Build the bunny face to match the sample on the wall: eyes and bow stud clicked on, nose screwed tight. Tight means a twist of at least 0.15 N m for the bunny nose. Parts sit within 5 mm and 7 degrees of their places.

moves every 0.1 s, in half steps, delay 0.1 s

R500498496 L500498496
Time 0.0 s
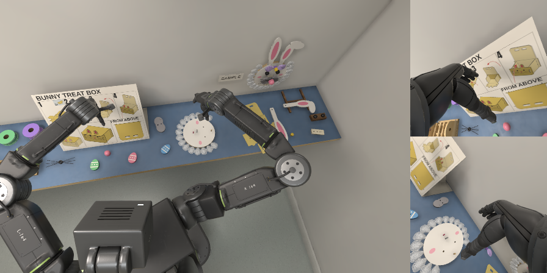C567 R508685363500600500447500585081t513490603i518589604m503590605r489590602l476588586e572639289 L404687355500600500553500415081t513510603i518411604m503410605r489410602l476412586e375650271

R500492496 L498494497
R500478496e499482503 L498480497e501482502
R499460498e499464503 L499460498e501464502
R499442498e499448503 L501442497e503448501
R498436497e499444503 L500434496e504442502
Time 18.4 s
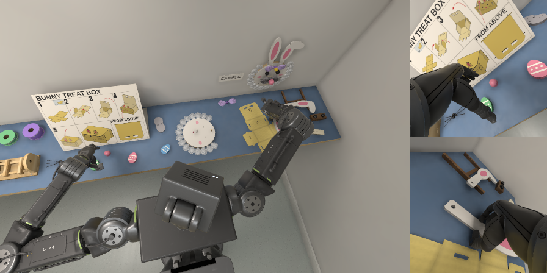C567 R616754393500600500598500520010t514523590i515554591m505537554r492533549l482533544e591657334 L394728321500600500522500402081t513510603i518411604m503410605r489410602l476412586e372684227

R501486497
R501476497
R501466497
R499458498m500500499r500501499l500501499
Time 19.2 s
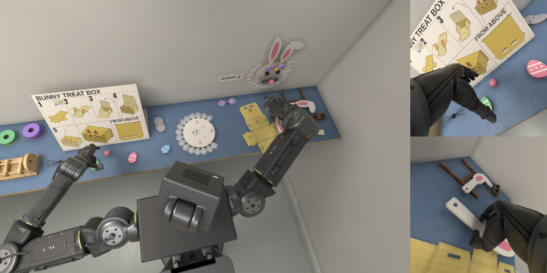C567 R616746393500600500598500520010t514523590i515554591m505538552r492535547l482535543e593652331 L394728321500600500522500402081t513510603i518411604m503410605r489410602l476412586e372684227

hold
hold
hold
Li499500500m500506500r500501500
Li498500500m500528495r500517501l501507503
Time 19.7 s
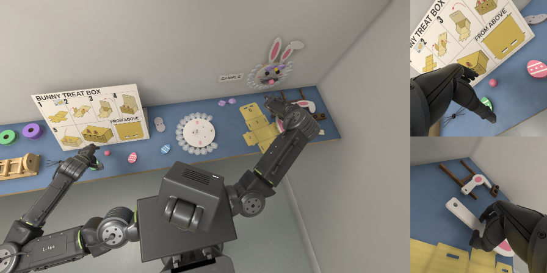C567 R616745393500600500598500520010t514523590i515554591m505538552r491536547l482535543e593652331 L394728321500600500522500402081t513510603i518411604m503411605r489410602l476412586e372684227

Li496500500m501547477r501544490l503531505
Li496500500m502544463r502554465l506551489
Lm502526466r502539456l505547465
Ll504525460
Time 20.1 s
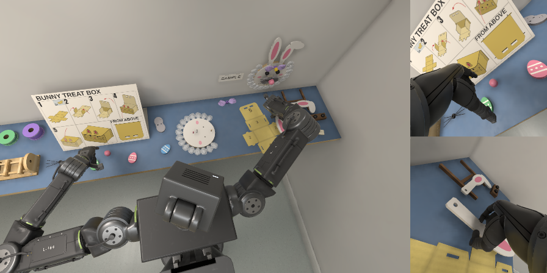C567 R616745393500600500598500520010t514523590i515554591m505538552r491536547l482535543e593652331 L394728321500600500522500402063t513510603i514411604m505460578r491461582l479454586e372684227

Lm500502493r501501483l501505476
Lm500500495l500500493
R498498497500498500500 L502494499r500499497l500499497
R483496496500490500500 L511474503500502500500l500500498
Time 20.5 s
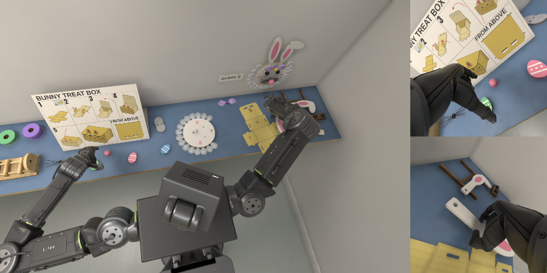C567 R616745393500600500598500520010t514523590i515554591m505538552r491536547l482535543e593652331 L394728321500600500522500402060t513511603i513412604m505463563r492466556l482468552e372684227

R467496492500478500500 L526454507500504500500t500498501i500503501l500499498
R447496491500466500500 L559460522500510500500t500495501i500505501
R435496486500456500500 L592480535500514500500
R428496486500452500500e510480482 L618504546500518500500t500495501i500504499
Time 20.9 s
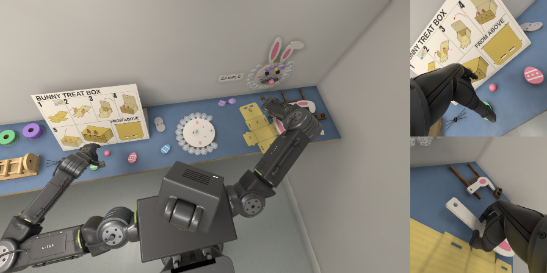C567 R611745392501600500595499531010t514523590i515554591m505538552r491536547l482535543e593650330 L399723323500600500519500402056t513508604i513417606m505463563r492466556l482467550e371682230

R423496486498450501500e513484480 L629516552500520500500
R423496486498450501500 L633522551502522499500
R422496488498450501500 L635524550502522499500i500503494e522434668
R422496488500450500500 L638524551502522499500t500498500i500504494
